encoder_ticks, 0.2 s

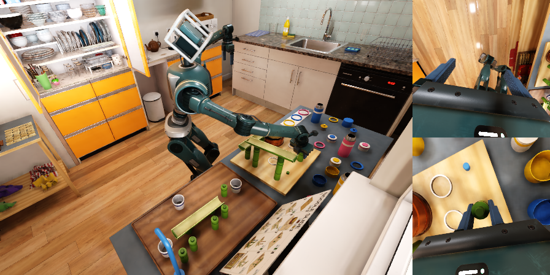R joints 78 40 -97 50 -76 53 151, 644 -343 63, 31 22 -92, 55 -84 -1, 31. L joints 146 80 -110 119 -63 116 -116, 302 359 388, 1 0 -100, 34 -94 1, 110. Torso joints 365. Base. Camera 131 -1189 896, -2 79 -62, 100 -3 -6
2931,2508,947,2612,1187,2648,3762,31,3709,2957,800,3402,1331,3362,724,110,365,0,0,2048

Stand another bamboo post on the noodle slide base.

2931,2508,947,2611,1187,2648,3762,43,3710,2957,800,3402,1331,3363,724,110,365,0,0,2048
